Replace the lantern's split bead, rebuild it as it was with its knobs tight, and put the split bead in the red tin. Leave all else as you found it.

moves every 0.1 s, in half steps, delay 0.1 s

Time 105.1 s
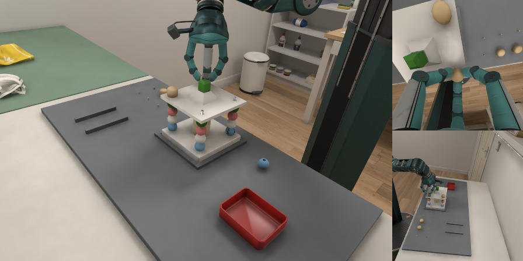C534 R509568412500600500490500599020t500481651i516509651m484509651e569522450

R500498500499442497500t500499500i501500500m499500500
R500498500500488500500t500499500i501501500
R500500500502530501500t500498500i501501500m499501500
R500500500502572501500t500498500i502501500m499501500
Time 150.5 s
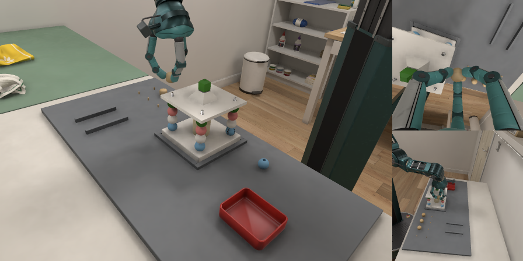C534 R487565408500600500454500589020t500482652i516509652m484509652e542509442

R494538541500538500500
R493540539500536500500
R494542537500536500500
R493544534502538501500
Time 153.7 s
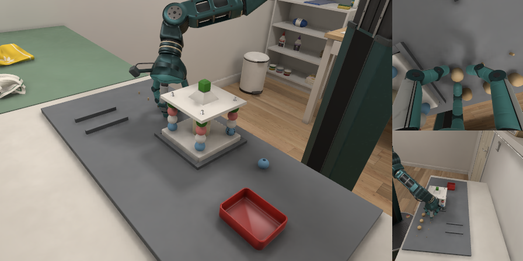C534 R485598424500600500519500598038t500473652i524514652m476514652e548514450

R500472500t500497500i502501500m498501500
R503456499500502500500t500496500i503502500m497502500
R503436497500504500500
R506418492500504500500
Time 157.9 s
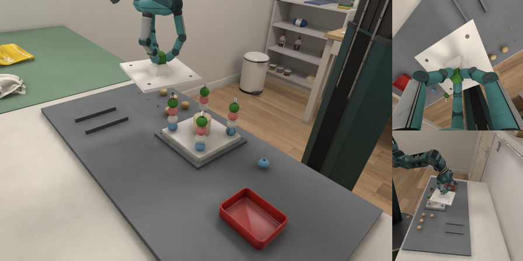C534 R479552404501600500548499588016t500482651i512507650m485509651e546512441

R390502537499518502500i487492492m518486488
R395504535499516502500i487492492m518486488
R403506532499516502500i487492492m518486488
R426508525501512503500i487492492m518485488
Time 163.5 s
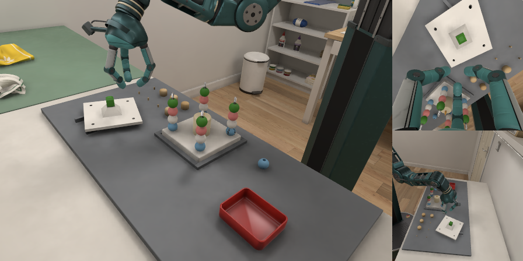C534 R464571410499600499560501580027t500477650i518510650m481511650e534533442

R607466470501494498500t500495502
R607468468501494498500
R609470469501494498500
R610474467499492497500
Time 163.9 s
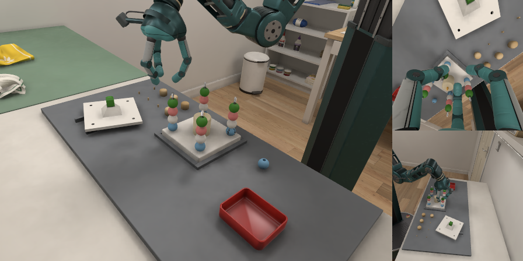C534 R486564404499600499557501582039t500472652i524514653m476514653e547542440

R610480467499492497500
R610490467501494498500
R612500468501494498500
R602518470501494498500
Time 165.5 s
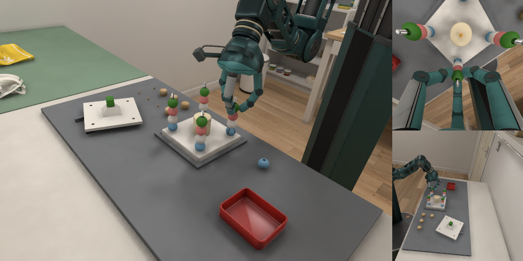C534 R526577392500600500549500587019t500482651i516509652m485509652e577553446

Rm519489488
Ri481489489
R498496499
R498490499
R500478500
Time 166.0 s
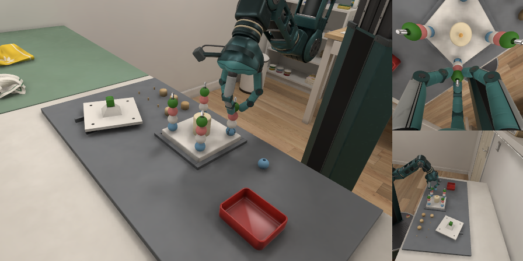C534 R526576393500600500549500587019t500482651i515509651m485509651e577553446

R500464500
R500454500
R500448500
R493450506
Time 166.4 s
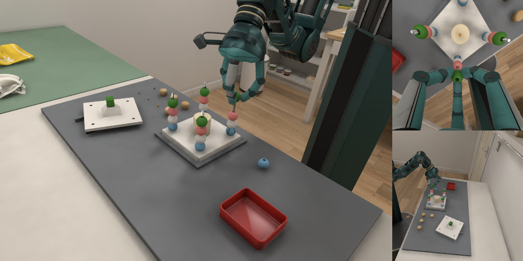C534 R526569393500600499549501587019t500482652i515509651m485509651e574552443

R479456517
R460470534
R440486554
R424504568
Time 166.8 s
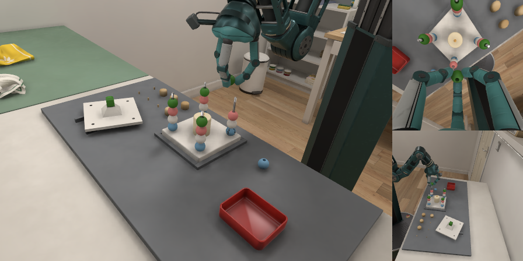C534 R521561397500600499549501587019t500482652i515509651m485509651e567550440

R417514574
R417522574t500516492i482489489m518489489
R418526572
R418528572
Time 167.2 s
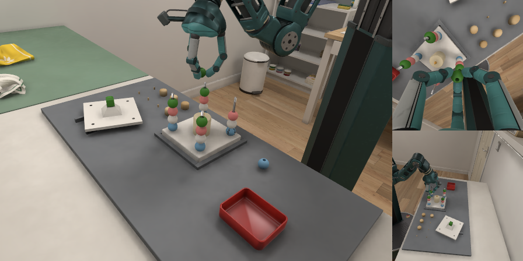C534 R504564413501600499549500587019t500482651i515509651m485509651e560549445

R419530570
R419532570
R418532572
R418532572
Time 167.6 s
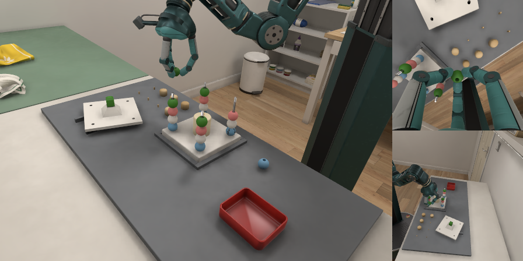C534 R487570428501600499549500587019t500482651i515509651m485509651e553546451

R419534570
R421538569
R421540569
R426542565i482488489m517489490
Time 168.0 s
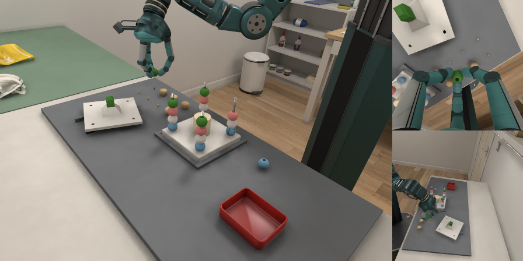C534 R470578443501600499549500587019t500482651i515509651m485509651e543541457

R434542557i482488489m517489490
R451540543i482488489m517489490
R470532526i482488489m517489490
R488522512i482488489m517489490
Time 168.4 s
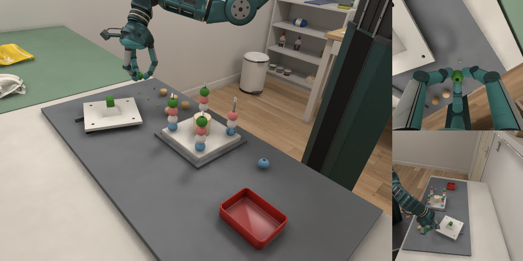C534 R458586454501600499549500587019t500482651i515509651m485509651e533533462

R496510505i482488489m517489490
Ri482488489m517489490
Ri482488489m517489490
Ri482488489m517489490
R501506498i482488489m517489490
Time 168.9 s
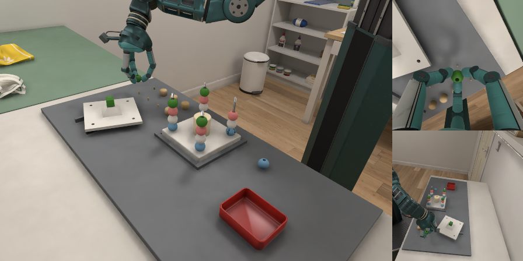C534 R457588455500600499549500587019t500482651i515509651m485509651e531532463

R501514498502500501500i482488489m517489490
R501526498i483488489m517489490
R500536500i483488489m517488490
R502538501i483488489m517488490
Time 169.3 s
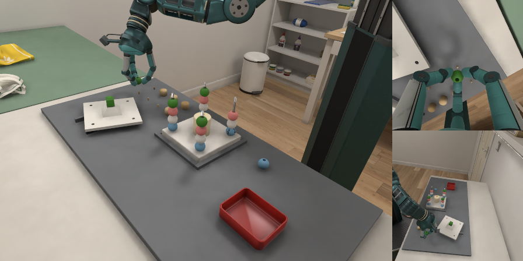C534 R457591455500600500549500587019t500482651i515509651m485509651e532532463

R500530500i483488489m517488490
R500522500t500508496i491493495m509494495
R500514500t500499500i499500500m501500500
R500508500i501500500m499500500
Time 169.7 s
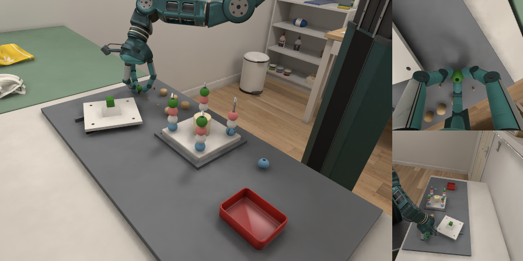C534 R457598455500600500549500587019t500482652i515509651m485509651e531532463

Rt500499500i501501500m499501500
Rt500499500i502501500m499501500
Rt500498500i502501500m498501500
R500500500t500493500i506504500m494504500
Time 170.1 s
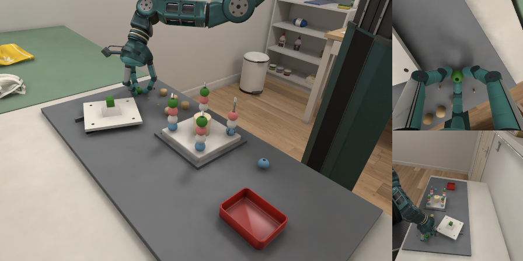C534 R457599455500600500549500587024t500479652i517510652m483510652e531532463

Rt500494500
R500498500m495503500
R500492500
R500486500i502501500
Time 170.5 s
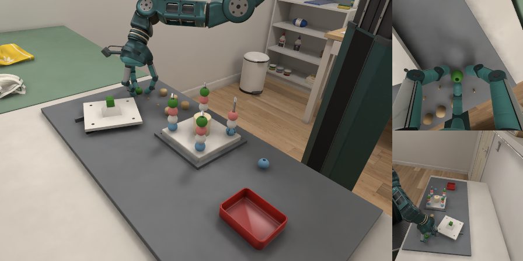C534 R457599455500600500549500587036t500473652i523513652m477513652e531532463

R500476500i501501501
R504462495
R514442489
R531432475
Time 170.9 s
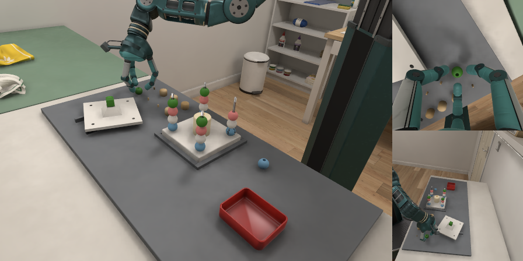C534 R457594454499600500549500587039t500473652i524514653m476514652e532533463

R548428458
R563436445
R571444438
R574452435
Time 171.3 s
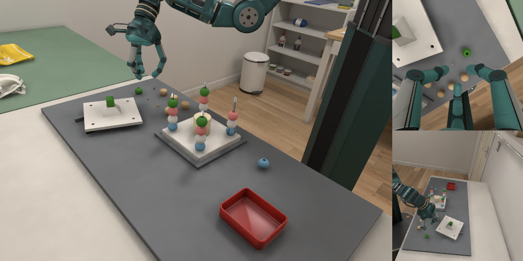C534 R466579447499600500549500587039t500473652i524514653m476514652e539539459

R575456433
R575460433
R576464432
R577468430
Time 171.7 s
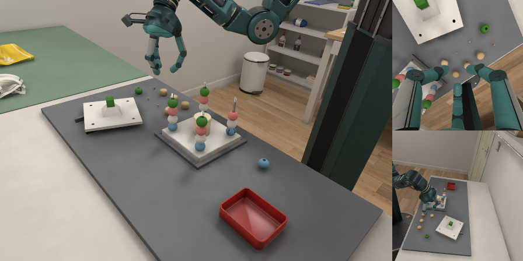C534 R481570433499600500549500587039t500473652i524514653m476514652e548544453

R579470431
R579472431
R579476431
R581484430
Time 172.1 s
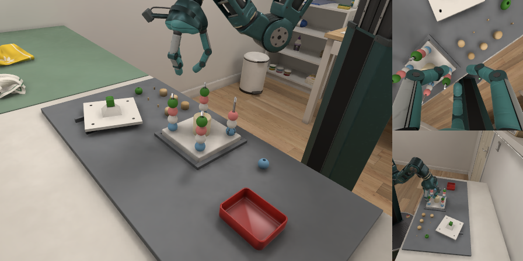C534 R497563418499600500549500587039t500473652i524514653m476514652e556547447

R579492429
R579504429
R576520432
R567542441
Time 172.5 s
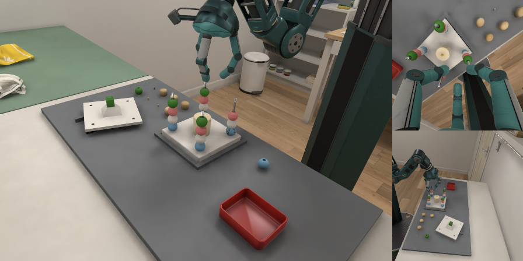C534 R514562403499600501549500587039t500473652i524514653m476514652e564550442

R552564456
R535572472
R517566486
R507550494t500505501i494497500m504498501
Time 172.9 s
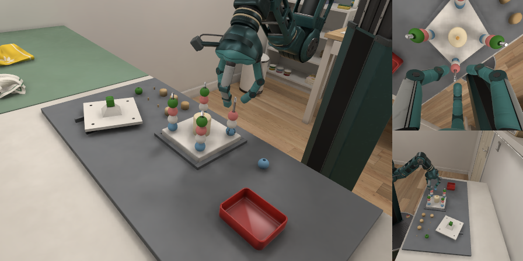C534 R525573393500600501549499587039t500473652i524514653m476514652e575553444

R501532498t500510501i490494500m509495501
R500518500t500502499i495497498m504498499
R500512500t500509496i488493494m512493494
R500508500t500504500i497499500m503498500
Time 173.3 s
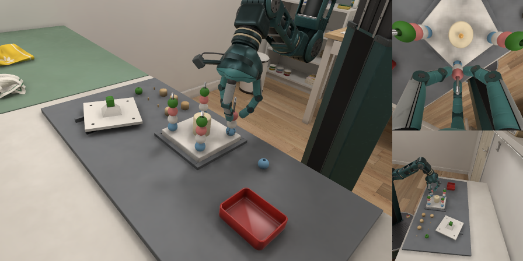C534 R526581393500600501549500587024t500479653i517510653m482511653e578553447

Rt500506499i493496498m507496498
Rt500511495i486492493m514492493
Rt500516491i479488487m521488487
Rm519489488
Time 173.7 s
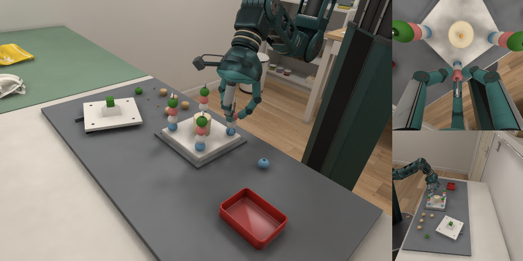C534 R526582393500600500549500587019t500481652i515509652m485509652e579553447

Rt500516492i482489488m518490489
Rt500517492i483490489m517490490
Ri483490490
R499502497
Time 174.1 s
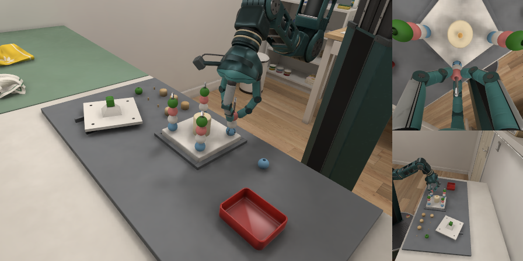C534 R526581393500600500549500587017t500481652i513507650m486508650e579553447

R499494497
R499480497498500499500
R499460497t500517491i485490490m514491491
R499444497t500507496i487492491m513493492
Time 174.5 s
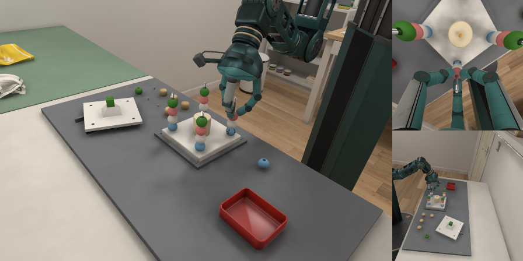C534 R526579393500600500549501587008t500488649i511506650m489506649e578553447

R499428497t500505498i493496496m505497498
R499424502500502500500t500507497i492495496m501499500
R490432511500504500500t500506498i491495496m505497498
R475446521500506500500t500504499i493496497m504498499
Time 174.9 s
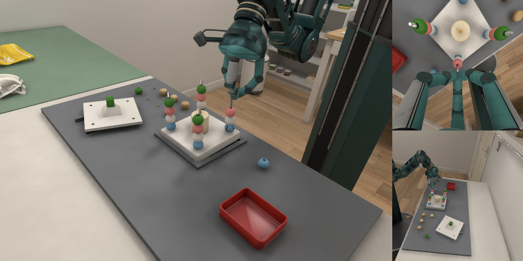C534 R526567392500600499549501587000t500491648i506504648m496502646e572552442

R451468539501508498500t500492504i509505504m490506506
R437490550503508499500
R456500537i507504503
R484502515500502500500
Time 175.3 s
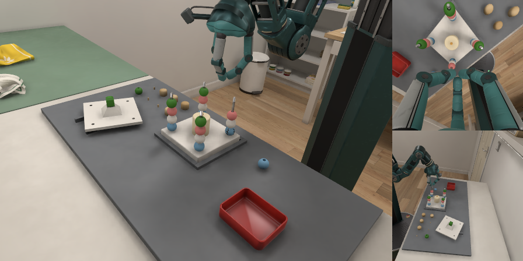C534 R518559400500600500554500584010t500485651i512507651m489506651e564549440

hold
hold
R501492498t500495500i504502500m496503500
R503484497502498501500t500490500i509505500m491505500
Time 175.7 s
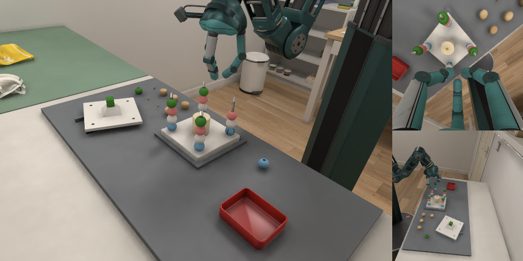C534 R516559401500600499554500584017t500483652i515508652m486508652e564549441

R511490490t500490500i509505500m491505500
R523506480
R535532472500498500500
R541554468500496500500
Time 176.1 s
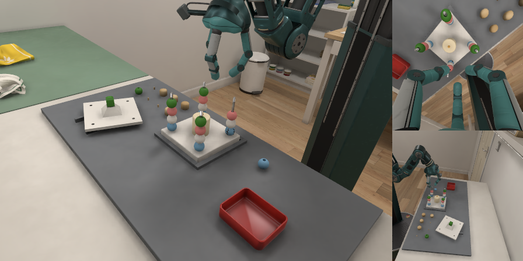C534 R518558399500600500553500585037t500473652i523513652m477513652e564549439

R538574471
R529580476500496500500
R517572486
R508556493t500502500i497499500m502499500
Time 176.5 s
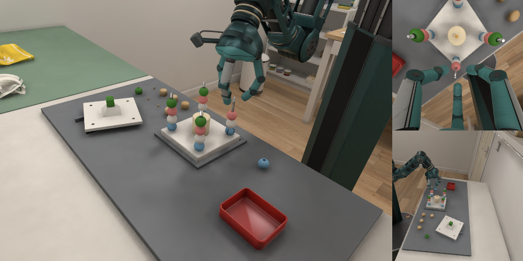C534 R525572393500600501551499586039t500472652i524514653m476514652e574552444

R503538497t500508500i493496500m507496500
R500524500t500502500i498499500m502499500
R500514500t500507497i491495496m509495496
R500508500t500503500i496498500m503498500
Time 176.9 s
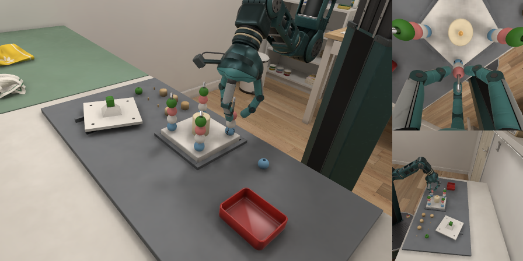C534 R526581392500600501551499586030t500477652i520512653m480512652e578553447

R500504500
Rt500501502i503502501m501500502
Rt500499500i498499499m500500501
Rt500505498i491495496m507496497
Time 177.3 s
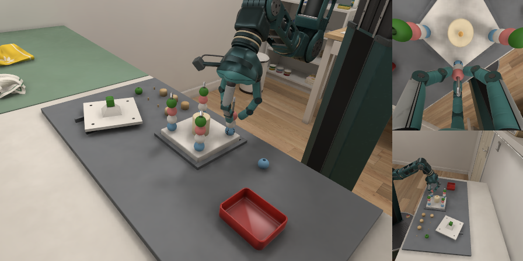C534 R526582392500600500551500586024t500480652i518510653m483510652e579553447

Rt500508496i487493495m510494495
R500500500
R500498500t500509496i486492493m511494494
R500490500498498499500t500511496i484491492m513493493
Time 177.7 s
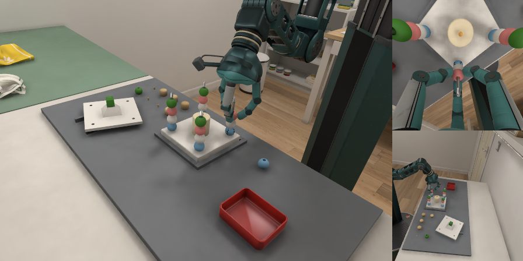C534 R526582392500600500551500586020t500481651i517510652m485508652e579553447

R500478500
R500456500
R500438500t500510495i484491491
R501430498
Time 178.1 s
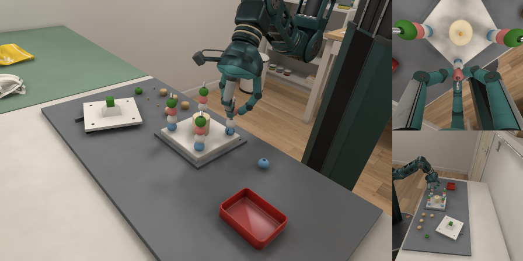C534 R526577393500600500550500587019t500482652i516510652m486508651e577553446

R500430500500500500500
R492436507500492500500
R481446518500482500500
R461464532500474500500
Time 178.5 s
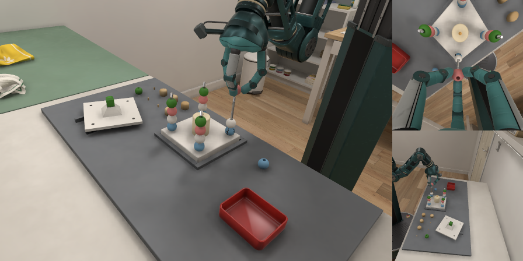C534 R526563393500600499549501587019t500482652i516509652m486508651e570551440

R442484548500470500500
R427506561501466498500
R421522567501464498500t500511495i483490491m513493493
R418532568500462500500t500513494i481489489m515492491
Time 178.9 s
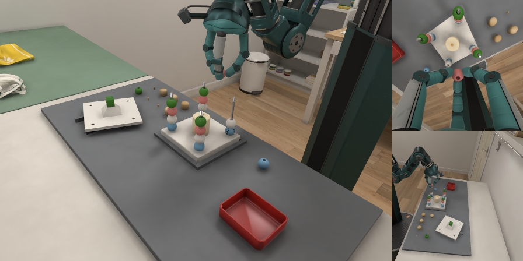C534 R515559402500600499529501596019t500482652i516509652m486508651e561548442

R421538567499462502500t500514493i479488487m517491490
R422544568502466501500t500515492i478487486m518490489
R422546568502470501500
R421546565500472500500
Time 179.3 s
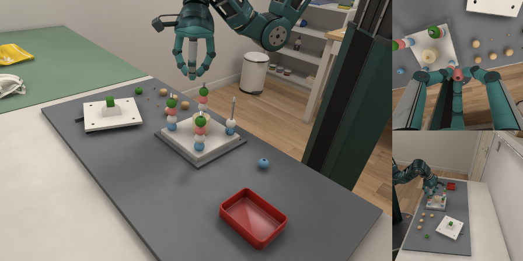C534 R499567416501600499503501600018t500482651i516509652m486508651e552546448

R421546565499474502500
R423548566501474503500
R426548565501472503500
R432544557502468501500
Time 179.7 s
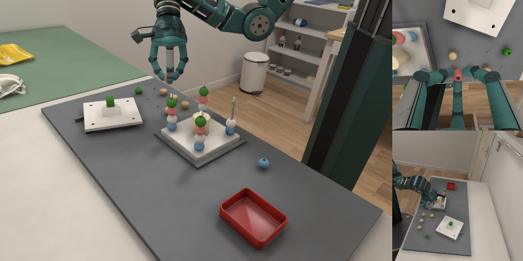C534 R483577430501600499484501599018t500483651i516509652m486508651e542540453

R440540549502464501500
R453534540500462500500
R464528530499464502500
R475520521499470502500
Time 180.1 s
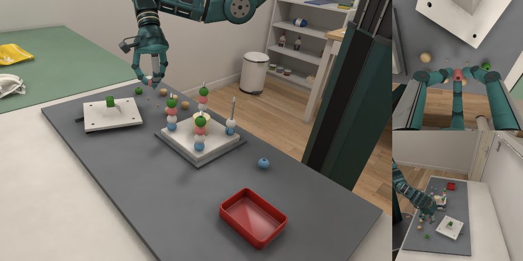C534 R470585441501600500460501592018t500483651i516509652m486508651e529530457

R485516513502478501500
R493508506502488501500t500509496i483490491m511495494
R497504501m511495494
Rm511495494
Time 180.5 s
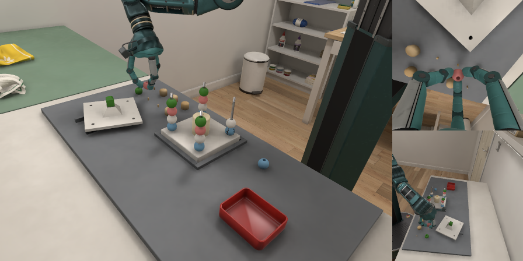C534 R466588444501600500446500584018t500482651i516509652m486508651e522523458

R500500500500500500500m512495494
hold
hold
R502508501
R502518501
